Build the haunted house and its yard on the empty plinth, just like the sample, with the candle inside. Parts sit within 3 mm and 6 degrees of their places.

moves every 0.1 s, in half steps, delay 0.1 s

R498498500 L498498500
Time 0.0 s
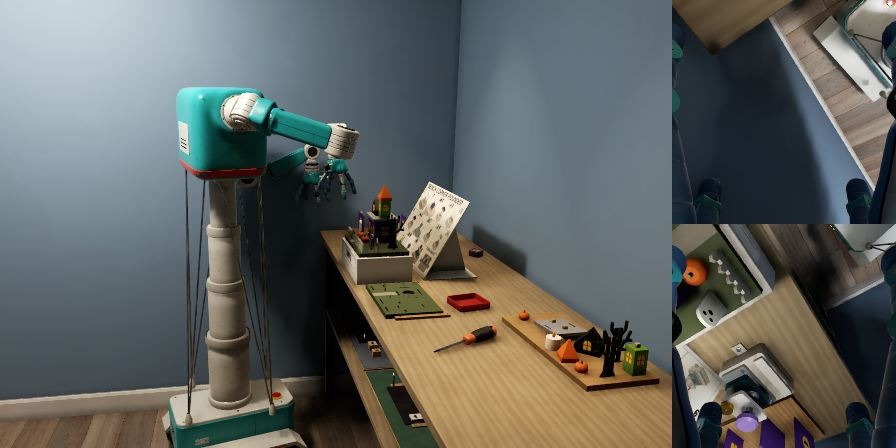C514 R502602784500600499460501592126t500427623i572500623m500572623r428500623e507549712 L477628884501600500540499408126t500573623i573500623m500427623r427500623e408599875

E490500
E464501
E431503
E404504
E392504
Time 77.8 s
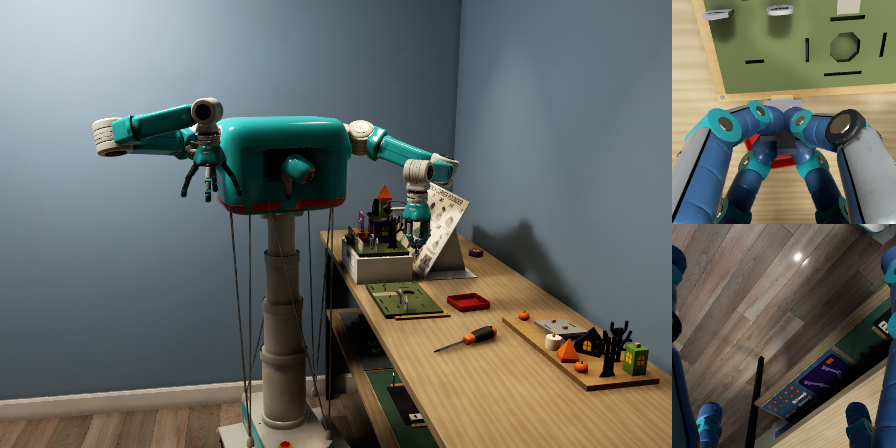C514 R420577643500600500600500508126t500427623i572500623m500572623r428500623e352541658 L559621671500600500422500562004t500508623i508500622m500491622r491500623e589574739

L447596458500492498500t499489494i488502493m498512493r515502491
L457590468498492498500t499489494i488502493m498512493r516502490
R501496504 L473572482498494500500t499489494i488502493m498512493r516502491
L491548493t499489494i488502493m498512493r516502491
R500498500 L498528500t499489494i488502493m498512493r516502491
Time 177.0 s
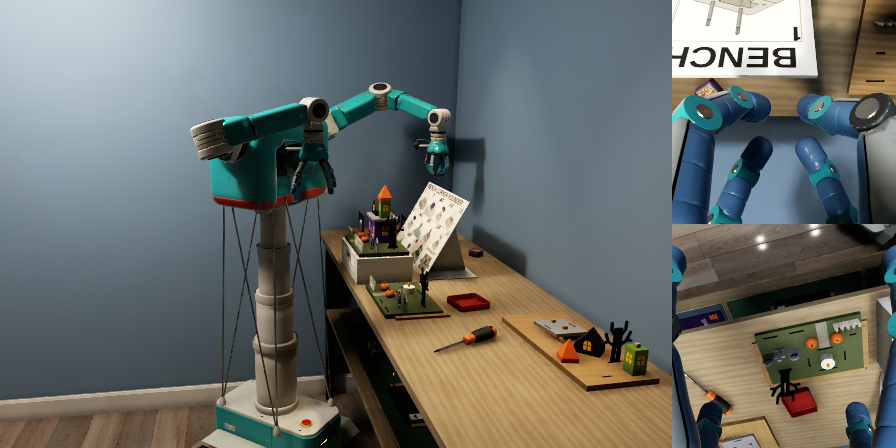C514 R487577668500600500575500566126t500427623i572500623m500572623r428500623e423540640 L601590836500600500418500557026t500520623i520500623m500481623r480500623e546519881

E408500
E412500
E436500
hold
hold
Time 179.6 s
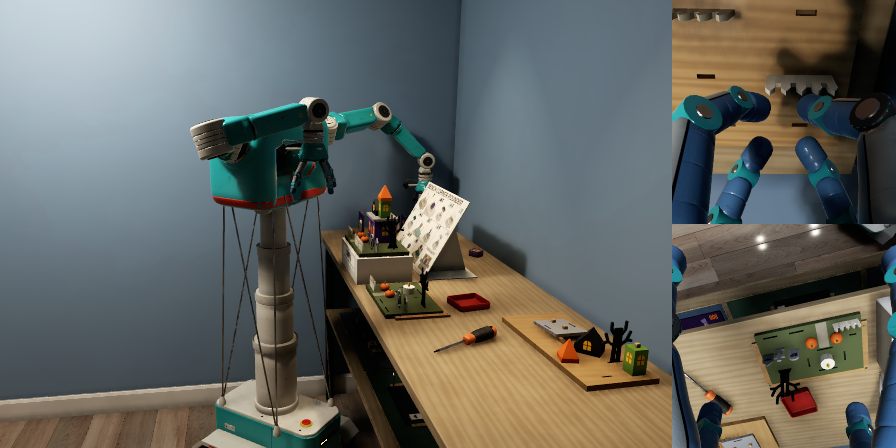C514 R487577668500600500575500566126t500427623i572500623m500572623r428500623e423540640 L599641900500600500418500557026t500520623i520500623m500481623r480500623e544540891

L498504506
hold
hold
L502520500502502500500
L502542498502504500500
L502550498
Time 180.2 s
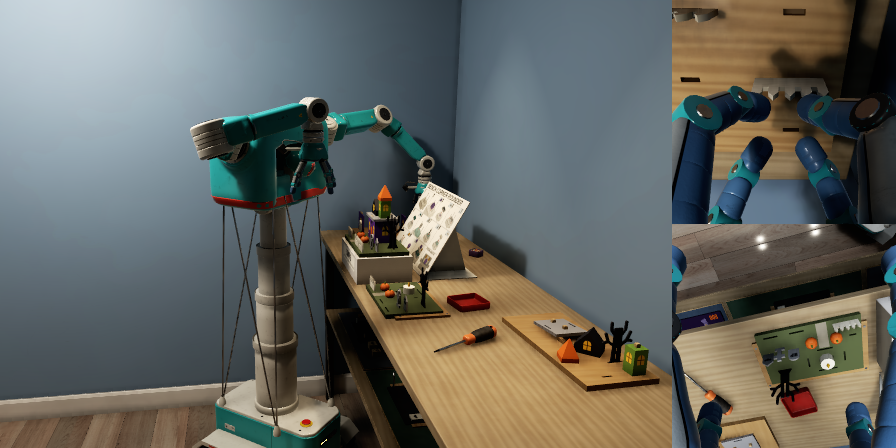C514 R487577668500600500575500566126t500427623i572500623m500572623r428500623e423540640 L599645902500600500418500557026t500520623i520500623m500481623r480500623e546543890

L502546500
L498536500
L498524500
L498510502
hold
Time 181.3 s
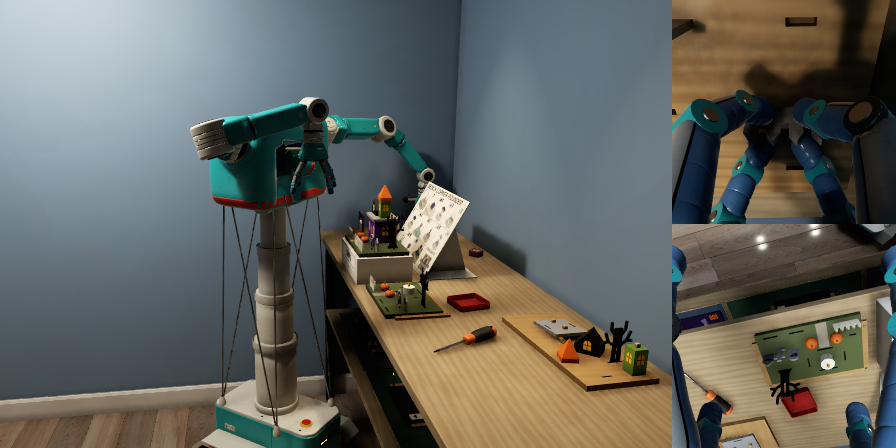C514 R487577668500600500575500566126t500427623i572500623m500572623r428500623e423540640 L600657901500600501419500558018t500516623i516500623m500485623r485500623e549553887

Lt500496500i495500500m500505500r505500500
Lt500496501i495500500m500505500r505500500
Lt500496501i495500500m500505500r506500500
Lt500495500i497500500r506500500
Lt500497498i495500497m500505497r505500497
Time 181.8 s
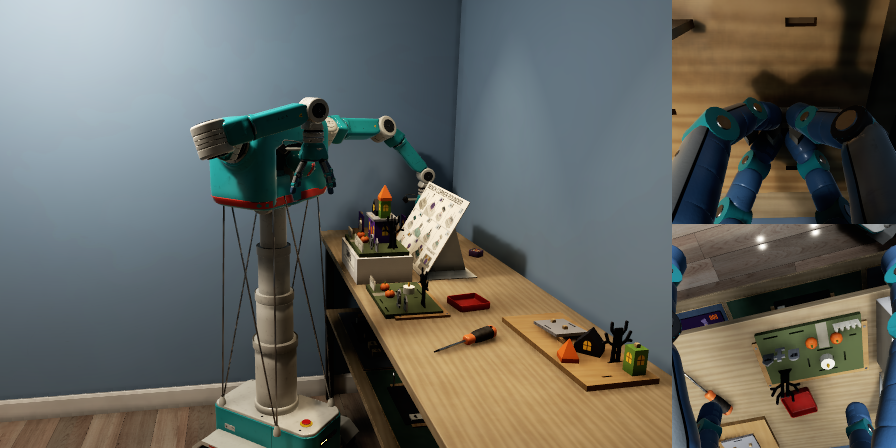C514 R487577668500600500575500566126t500427623i572500623m500572623r428500623e423540640 L600657901500600501419500558008t500511624i511500624m500490624r490500624e549553887

Lt500494495i490500493m500511493r510500493
Lt500491493i485500490m500516490r515500489
L498494500m500514491
L498476500i487500493r513500492
L498452496t500492496m500513492
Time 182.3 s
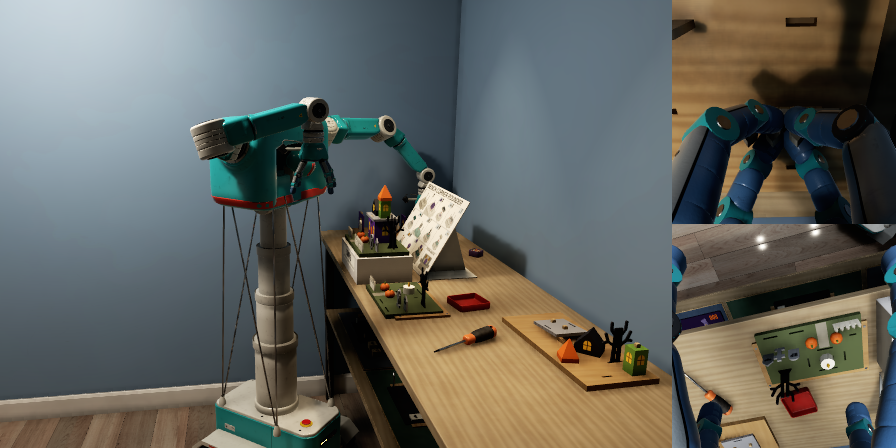C514 R487577668500600500575500566126t500427623i572500623m500572623r428500623e423540640 L600656901500600501419500558004t500509622i509500622m500492622r492500622e549552887

L498428480
L499412460
L497404440498498500500
L495400428
L495400424500498500500
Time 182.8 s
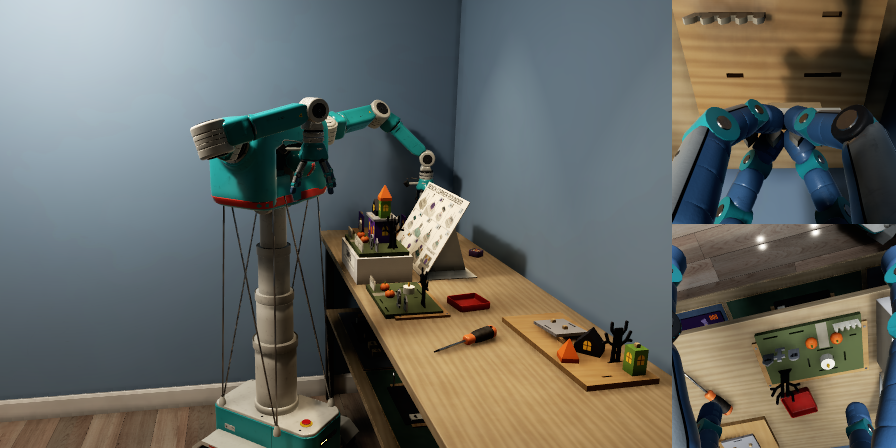C514 R487577668500600500575500566126t500427623i572500623m500572623r428500623e423540640 L599635891500600500418500558004t500510622i509500622m500492622r492500622e543537892

L495400422
L493400422500498502500
L491400422
L491400422500498500500
L491400424498498500500
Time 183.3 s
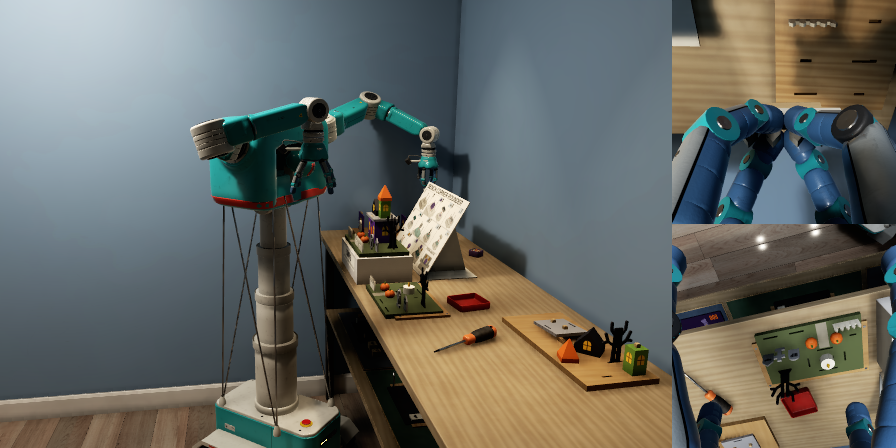C514 R487577668500600500575500566126t500427623i572500623m500572623r428500623e423540640 L597607870500600501418500557004t500510622i509500622m500492622r492500622e535529897

L489402424498496500500
L487408420
L485432408
L485460398500498502500
L484482386500496502500
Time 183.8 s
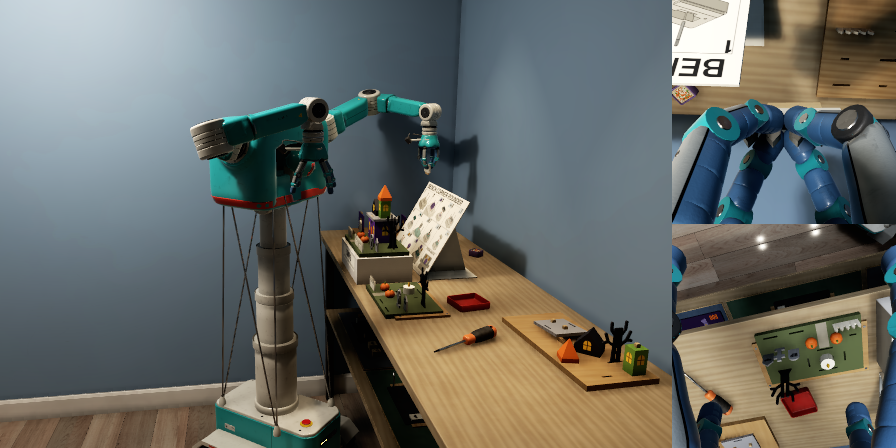C514 R487577668500600500575500566126t500427623i572500623m500572623r428500623e423540640 L594585847500600500416500555004t500510622i509500622m500492622r492500622e537525894

L482494378500496500500e549486445
L480498376e551484435
L480498376498496500500e551486427
L480508378498496500500
L480518380500496500500
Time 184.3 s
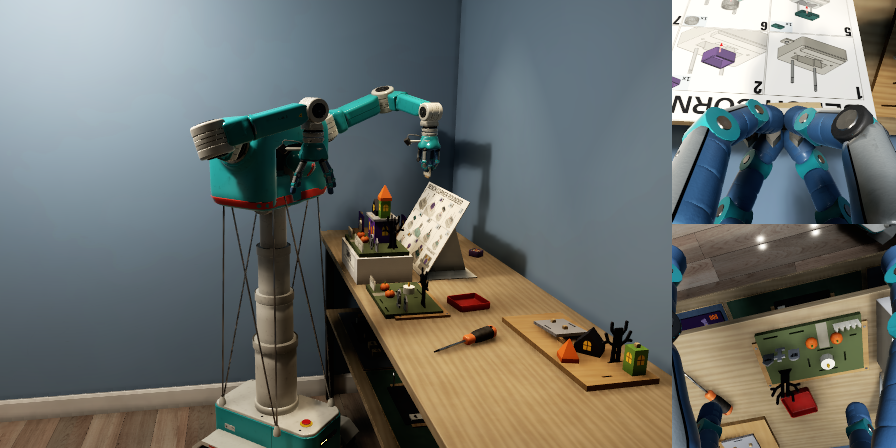C514 R487577668500600500575500566126t500427623i572500623m500572623r428500623e423540640 L589584814500600500414500552004t500509622i509500622m500492622r492500622e550522878

L482524384
L483524396498498498500
L485518420498498498500
L489512446e515500450
L492504474
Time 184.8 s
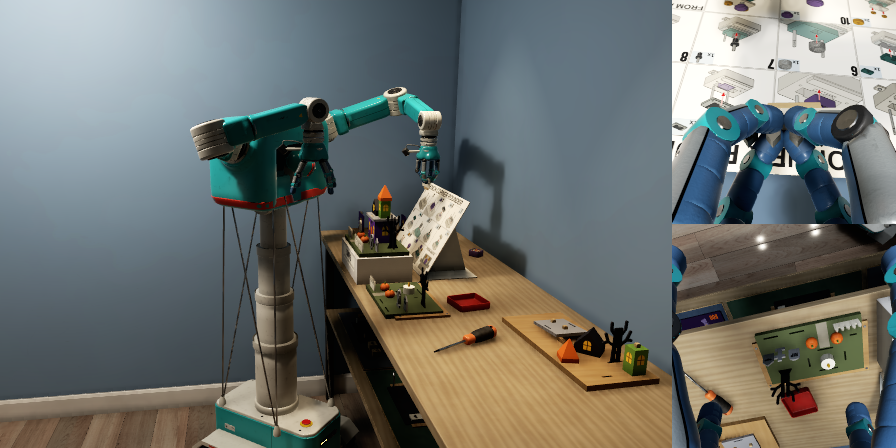C514 R487577668500600500575500566126t500427623i572500623m500572623r428500623e423540640 L584591786500600500413500550004t500509622i509500622m500492622r492500622e561523855

hold
hold
L500496502
hold
B499500494
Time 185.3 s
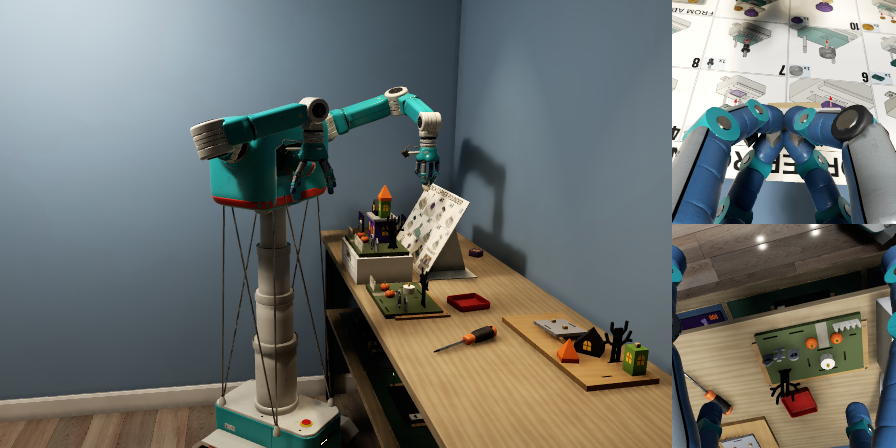C514 R487577668500600500575500566126t500427623i572500623m500572623r428500623e423540640 L584591784500600500413500550004t500509622i509500622m500492622r492500622e562523852

B498500483
B497500469
R494496500 L496496500 B496499457
B495498448
R498498500 L500498498 B495496439
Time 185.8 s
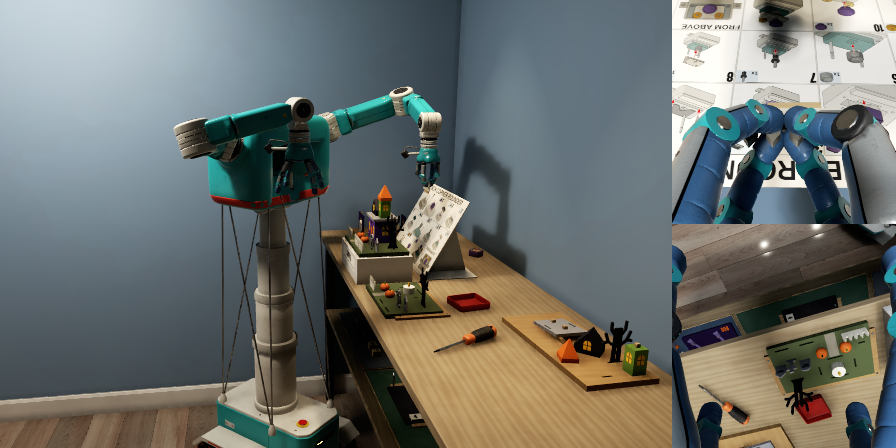C514 R475577667500600500581500559126t500427623i572500623m500572623r428500623e411540643 L582591773500600500418500558004t500509622i509500622m500492622r492500622e566523844

B494495430
R498498500 L498498498 B493493424
B493491420
B493489417
B492486418
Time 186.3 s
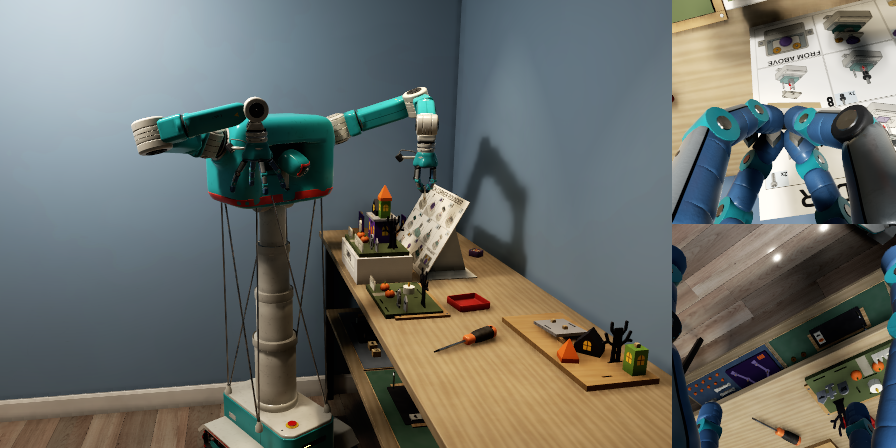C514 R444577667500600500593500537126t500427623i572500623m500572623r428500623e378540659 L575591743500600500435500576004t500509622i509500622m500492622r492500622e577523817

B492484420
B492482425
Lt500491495i487501493m501513493r512501493 B493479434
B493477444
B494475455
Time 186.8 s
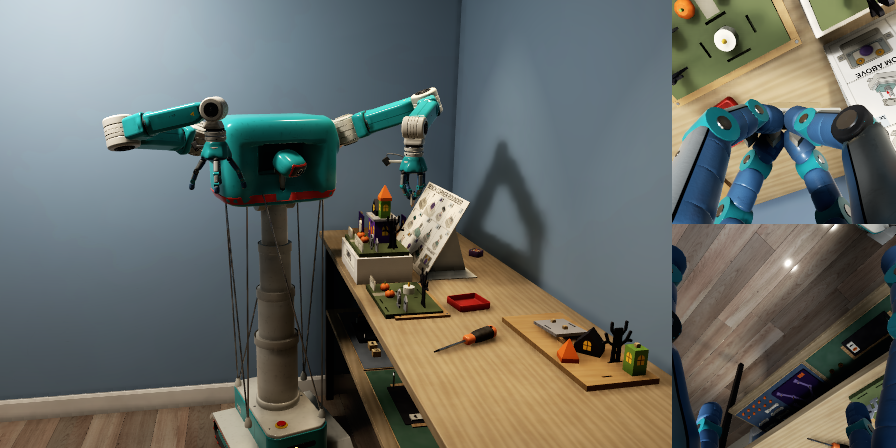C514 R416577673500600500599500513126t500427623i572500623m500572623r428500623e349540683 L561591714500600500456500590004t500509622i509500622m500492622r492500622e581523785

B494473468
R500498500 B495471484
R503498500 L502498503 B499470492
B510470497
B524469510
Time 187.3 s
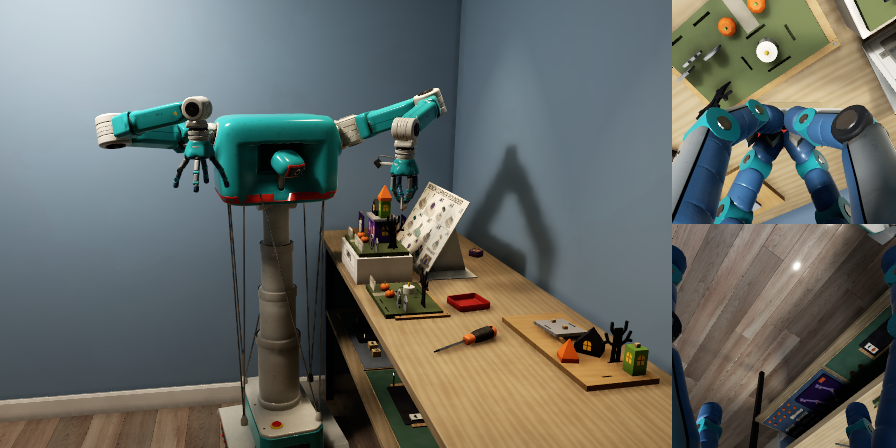C514 R404576677500600500600500501126t500427623i572500623m500572623r428500623e338540696 L553591701500600499467501594004t500509622i509500622m500492623r492500622e581523768

L505502490 B536470512
B546471508
B552472506
B553472506
B551472507
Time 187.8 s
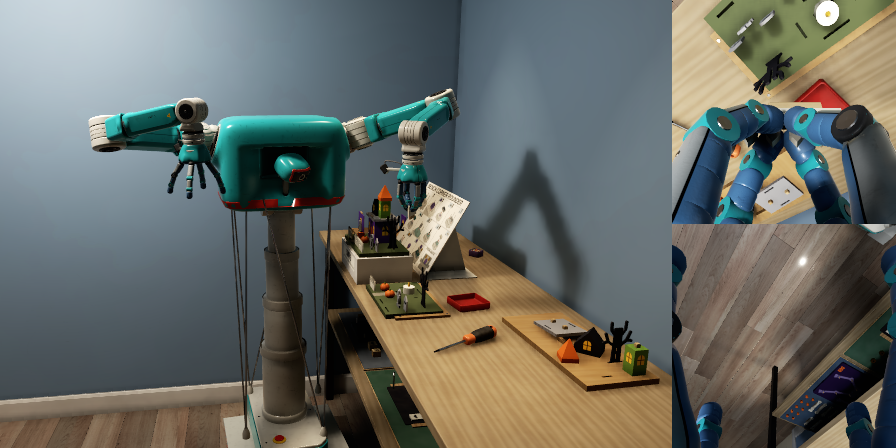C514 R407577653500600500600500496126t500427623i572500623m500572623r428500623e340540679 L557591671500600500471500596004t500509622i509500622m500492623r492500622e587523739

B546473509
B536473512
R499496504 Li487501493m501513492r512501493 B523472515
B509472521
L499494510 B501472530
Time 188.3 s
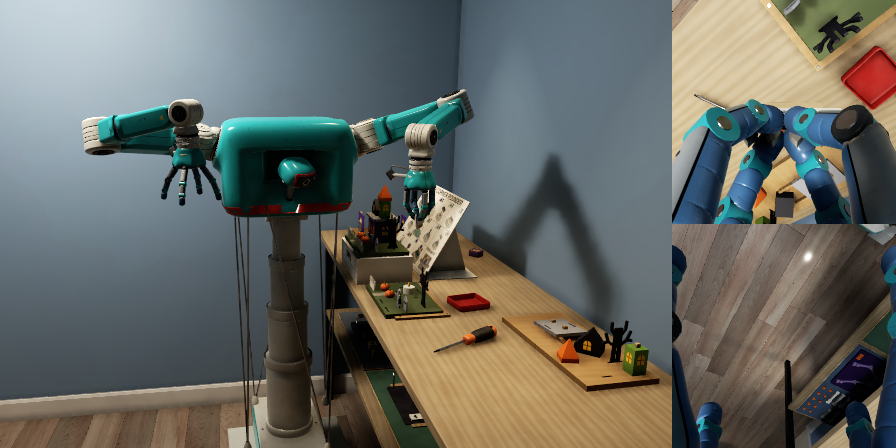C514 R408577635500600501600500493126t500427623i572500623m500572623r428500623e343540663 L559591647500600500475500597004t500509622i509500622m500492623r492500622e592523711

L504496510 B499473529
R500498500 B500475532
L499500496500498500500 B502475547
R502498499 L502498499 B503476561
B504478574
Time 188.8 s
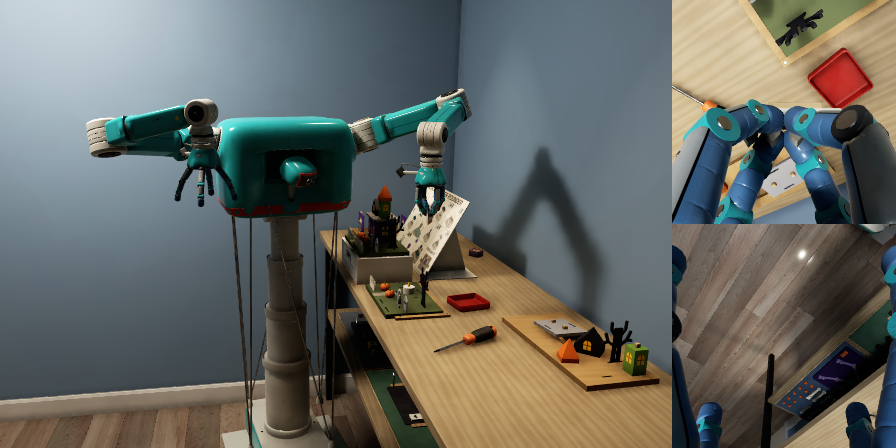C514 R421577628500600500600500505126t500427623i572500623m500572623r428500623e352540648 L569591660500600500462500593004t500509622i509500622m500492622r492500622e594523724

R504498502 L502498503 B504480580
R502498499 B504483583
L501498502 B504485584
Li487501492m501513492r512501493 B504488580
Li487501492m501513492r512501493 B503491574
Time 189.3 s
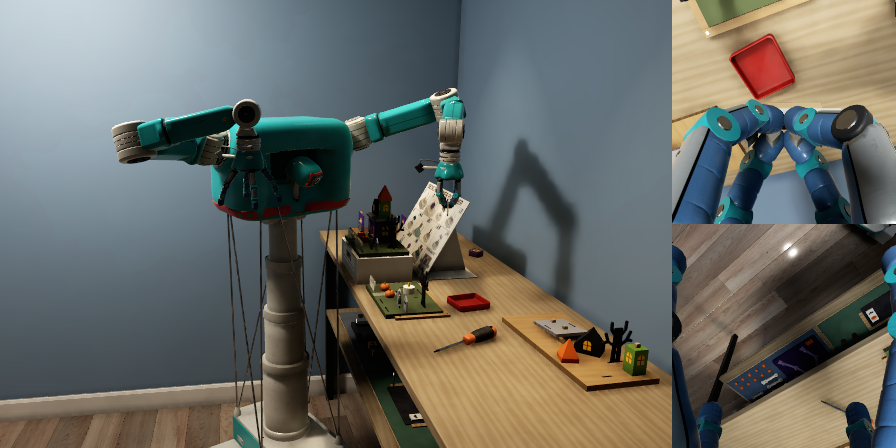C514 R452577619500600500595500532126t500427623i572500623m500572623r428500623e379540620 L586591689500600500439500579004t500509622i509500622m500492622r492500622e593523756

Li487501492m501513492r512501493 B503493564
Li487501493m501513492r512501493 B503496552
R498498501 L499498498i487501493m501513492r512501493 B502497540
L500498498i487501493m501513492r512501493 B500499526
Li487501493m501513493r512501494 B500500511
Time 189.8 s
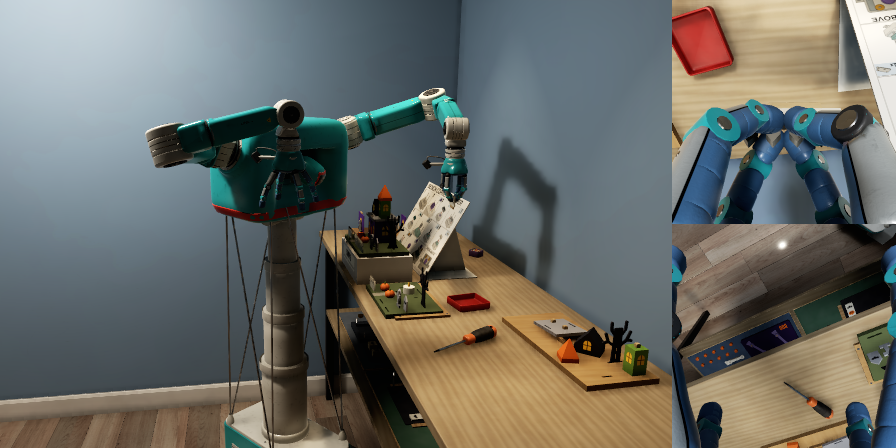C514 R475577617500600500587500549126t500427623i572500623m500572623r428500623e405540603 L594591711500600500425500566004t500509622i509500622m500492622r492500622e587523781

R494496503 L496494499i487501493m501513493r512501494
Li487501493m501513493r512501493
R498498500 L498498500i487501493m501513492r513501493
Li487501493m501513492r513501493
Li487501493m501513492r513501493
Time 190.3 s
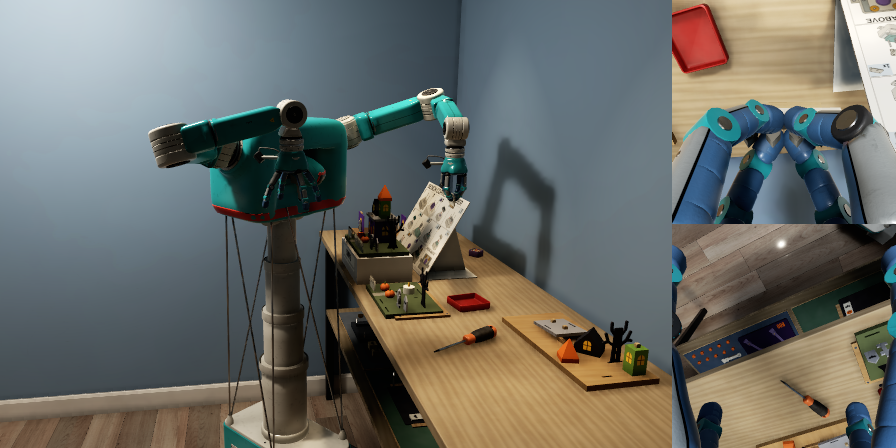C514 R476577617500600500587500550126t500427623i572500623m500572623r428500623e407540602 L594591712500600500424500565004t500509622i509500622m500492623r492500623e586523783

Li487501492m501513492r513501492
Li487501492m501513492r513501492
Li487501492m501513492r513501492
Li487501493m501513493r512501493
L496500499i487501493m501513493r512501493 B500500500
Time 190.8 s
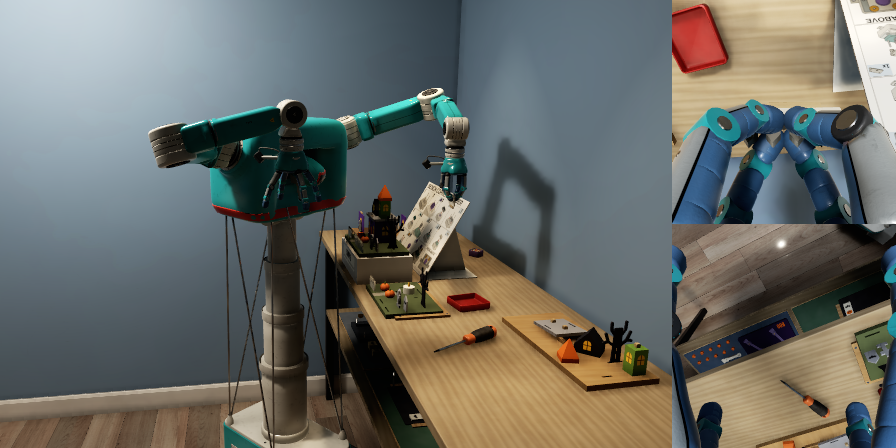C514 R476577617500600500587500550126t500427623i572500623m500572623r428500623e407540602 L594591712500600500424500565004t500509622i509500622m500492622r492500623e586523783

L482514489i487501493m501513493r512501493
L463532476500498500500i487501493m501513492r512501493
L444552462i487501493m501513492r512501493
L430566450500496500500i487501493m501513492r513501493
L423574445500496500500i487501493m501513493r513501493
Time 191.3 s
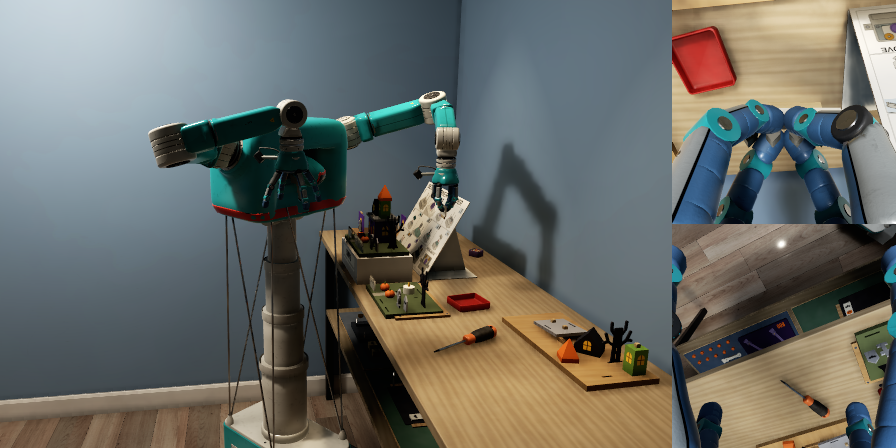C514 R476577617500600500587500550126t500427623i572500623m500572623r428500623e407540602 L584600705500600500424500564004t500509622i509500622m500492623r492500623e586525777

L421576446500496500500i487501493m501513493r512501493e495534420
L418576444500496500500i487501492m501513492r513501492e488536413
L418576444500496500500i487501492m501513492r513501492e481542410
L418578444498496500500i487501493m501513492r513501493e476550413
L420578444498496498500i487501493m501513492r512501493e467556413
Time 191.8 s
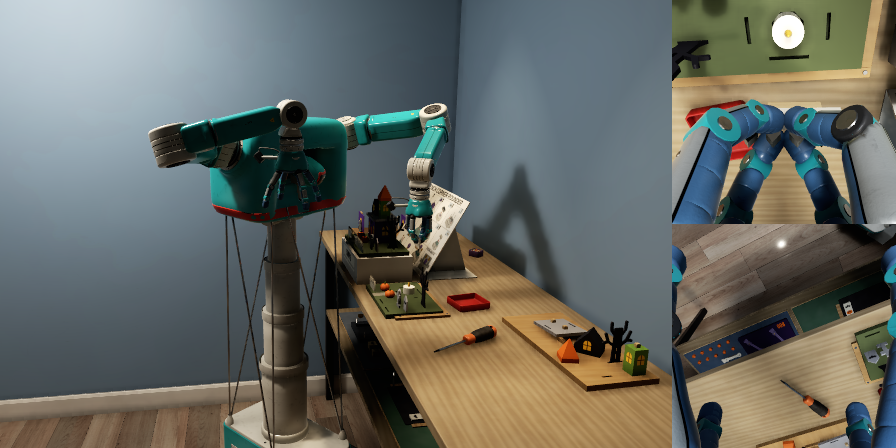C514 R476577617500600500587500550126t500427623i572500623m500572623r428500623e407540602 L562622690500600501421500561004t500509622i509500622m500492623r492500623e584535754

L420576444500496498500i487501493m501513492r512501493e459558414
L421576446500496500500i487501492m501513492r513501492e452560419
L425572447498496500500i487501492m501513492r513501492e447562426
L435566455498496500500i487501493m501513493r513501493e450560442
L456550470i487501493m501513493r512501493e462544462
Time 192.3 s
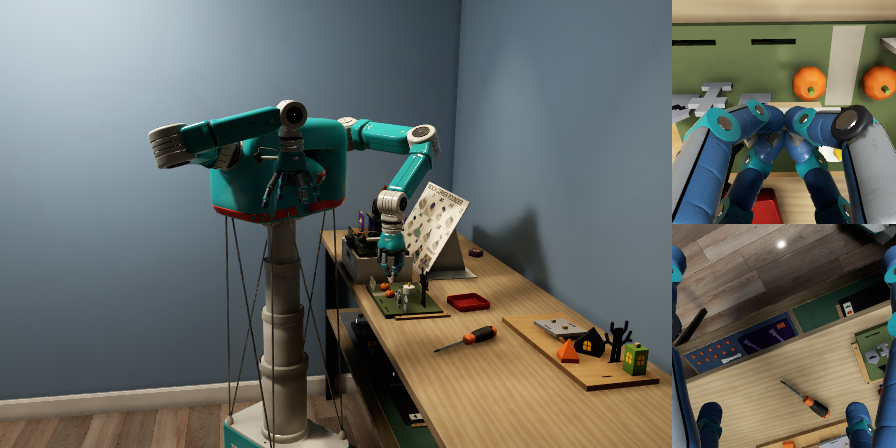C514 R476577617500600500587500550126t500427623i572500623m500572623r428500623e408540602 L541643675500600500419500558004t500509622i509500622m500492622r492500623e572551732

L477536486i487501493m501513493r513501493
L491520496i487501493m501513492r513501493
L496508499i487501493m501513492r513501493
L498504500i487501492m501513492r513501492
Li487501492m501513492r513501492
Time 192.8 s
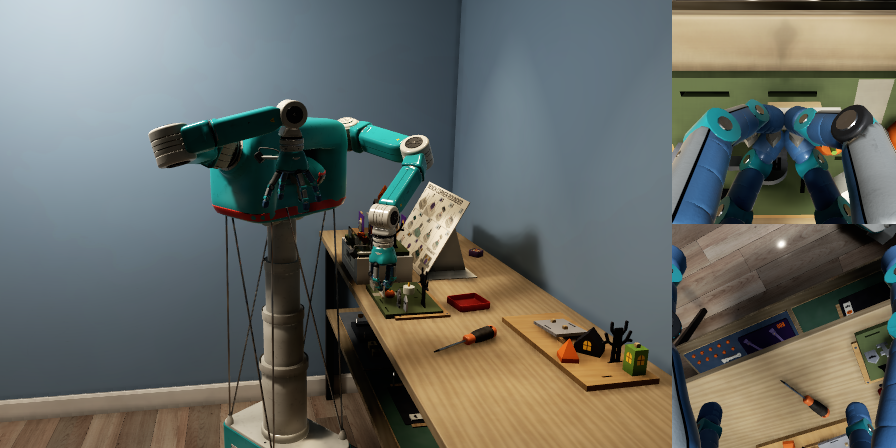C514 R476577617500600500587500550126t500427623i572500623m500572623r428500623e408540602 L537651671500600500418500557004t500509622i509500622m500492623r492500623e566559726

Li487501492m501513492r513501492
L498496500i487501493m501513493r513501493
Li487501493m501513493r513501493
Li487501493m501513492r513501492
L498498502i487501493m501513492r513501492
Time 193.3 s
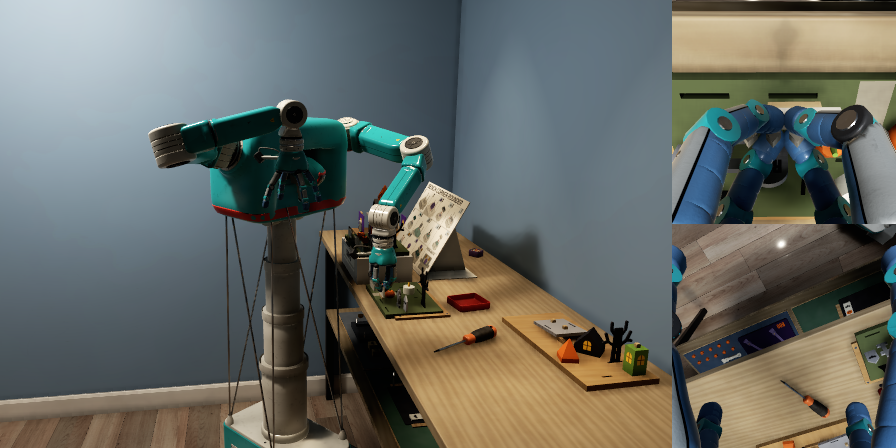C514 R476577617500600500587500550126t500427623i572500623m500572623r428500623e408540602 L537651671500600500418500557004t500509622i509500622m500492623r492500623e566559726

L498502502502500498500i487501493m501513492r513501492
L498506500501502496500i487501492m501513492r513501492
L498508500i487501492m501513492r513501492
L498508500i487501492m501513492r513501492
L500508502i487501493m501513493r513501493
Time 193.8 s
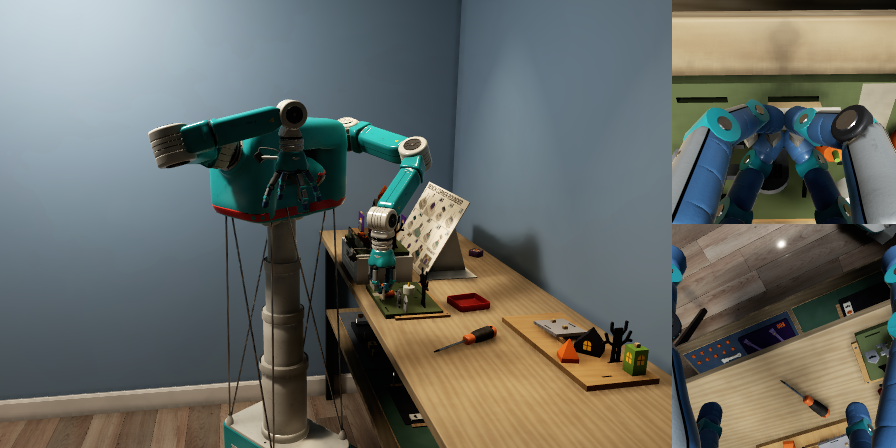C514 R476577617500600500587500550126t500427623i572500623m500572623r428500623e408540602 L537653671502600500419501558004t500509622i509500622m500492622r492500623e565560725

L500508502i487501493m501513493r513501493
L498508500i487501493m501513493r513501493
L498508500i487501493m501513492r513501492
L498508500i487501493m501513492r513501492
L498506500i487501493m501513492r513501492
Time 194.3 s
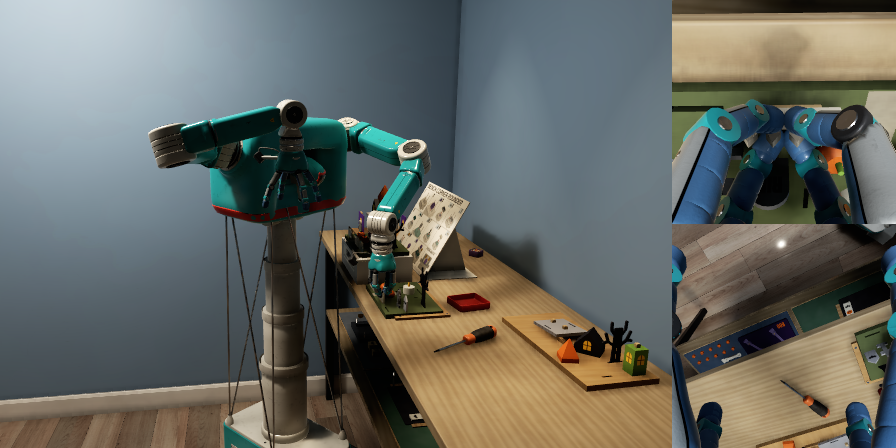C514 R476577617500600500587500550126t500427623i572500623m500572623r428500623e408540602 L537656671502600500419501558004t500509622i509500622m500492623r492500623e564563725

Li487501492m501513492r513501492
Li487501492m501513492r513501492
Li487501493m501513493r513501493
Li487501493m501513493r513501493
Lt500494497i491501495m501509495r509501495
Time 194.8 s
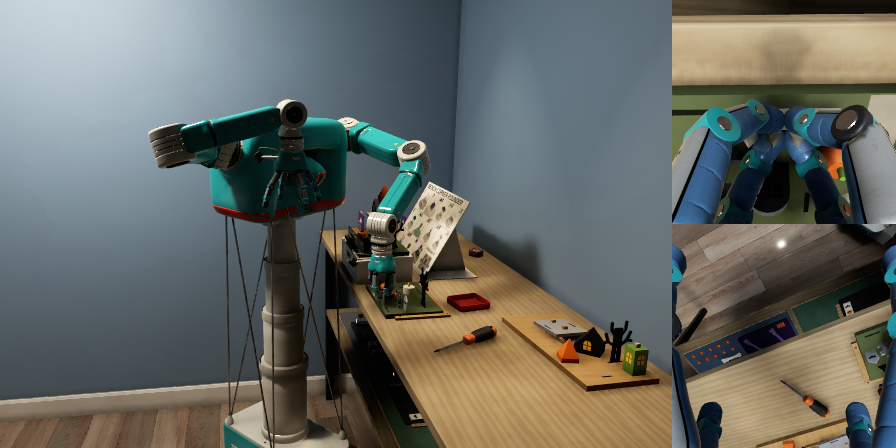C514 R476577617500600500587500550126t500427623i572500623m500572623r428500623e408540602 L536657671502600500419501558004t500509622i509500622m500492623r492500623e564563725

Lt500498499i497500499m500503499r503500499
Lt500501500i501500500m500499500r499500500
Lt500502500i502500500m500498500r498500500
L500500502t500503499i503500499m500497499r497500499
Lt500504500i504500500m500495500r495500500
Lt500506500i505500500m500494500r493500500
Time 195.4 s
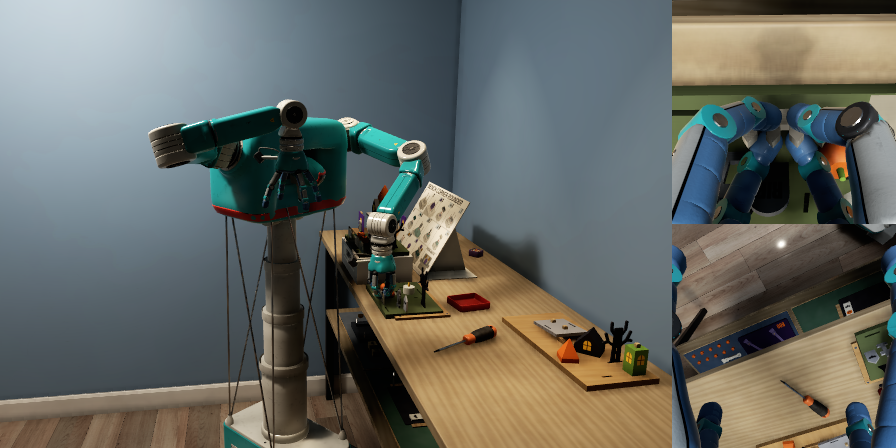C514 R476577617500600500587500550126t500427623i572500623m500572623r428500623e408540602 L537657671502600500419501558010t500512622i512500622m500489623r489500623e564563725

Lt500504501i505500501
L498492500t500505500i506500500m500494500r494500500
L500472502t500503500
L503450507t500502500i503500500
L517436525
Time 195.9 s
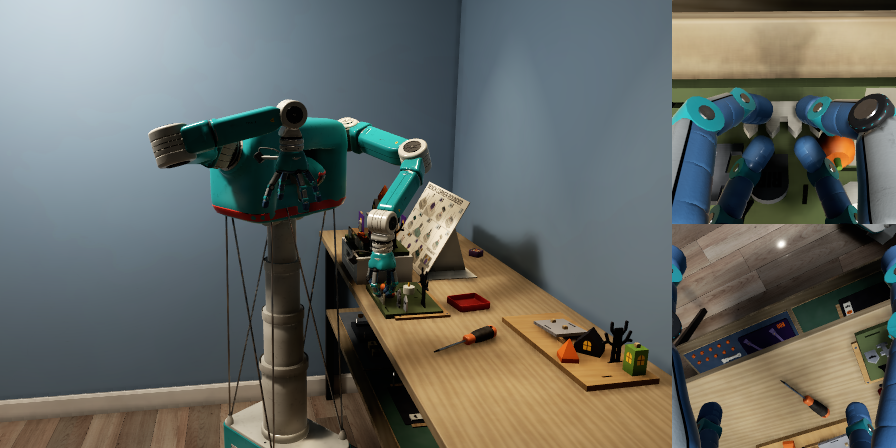C514 R476577617500600500587500550126t500427623i572500623m500572623r428500623e408540602 L537653672502600500419501558024t500519622i519500623m500481623r481500623e565562725

L533428545500502500500e544438539
L551424566500504502500e557430563
L562426580500504502500e561432584
L565426587500504500500e554434594
L565426587502504500500e545438599
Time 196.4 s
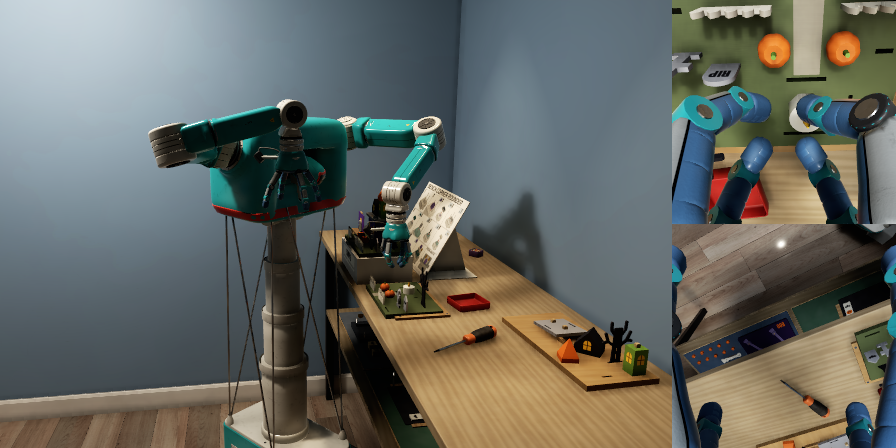C514 R476577617500600500587500550126t500427623i572500623m500572623r428500623e407540602 L549634687501600500420501560026t500519623i519500623m500480623r480500623e578545739

L565426587502504502500e536442607
L565424585500504502500e528446615
L565424587500504500500e516450617
L565424587502504500500e506456619
L565426587502504500500e496462617
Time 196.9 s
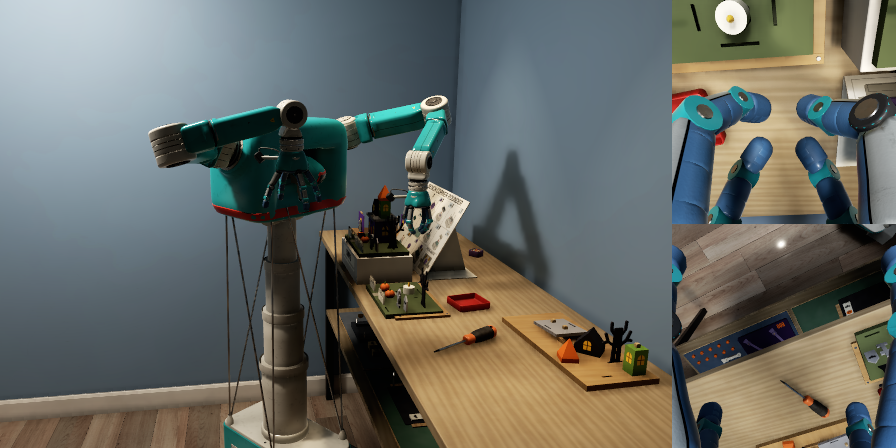C514 R476577617500600500587500550126t500427623i572500623m500572623r428500623e407540602 L568614711501600500423501564026t500519623i519500623m500480623r480500623e587529770

L567426587500504500500e485466617
L565426587500504502500
L565428587502504502500
L567436587502504500500
L570450589500506500500
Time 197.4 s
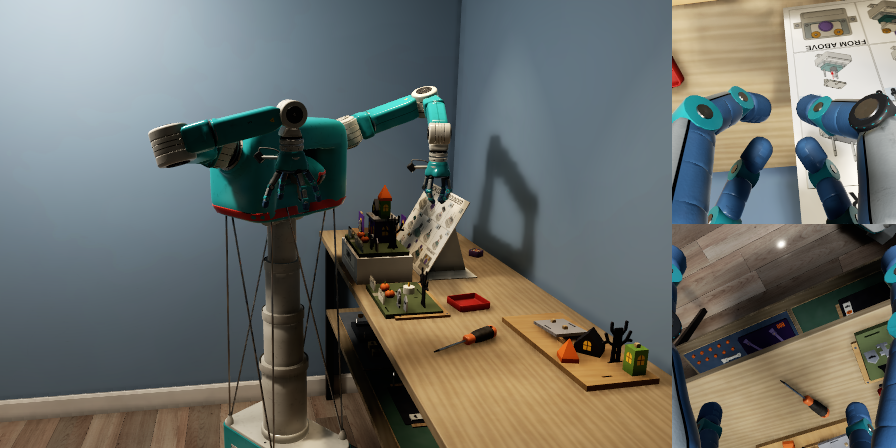C514 R476577617500600500587500550126t500427623i572500623m500572623r428500623e407540602 L586595734500600500425500567026t500519623i519500623m500480623r480500623e582522801

L573470594500506500500
L576488602502504500500
L581498605502504500500
L580498603500506500500
L576498600500506500500
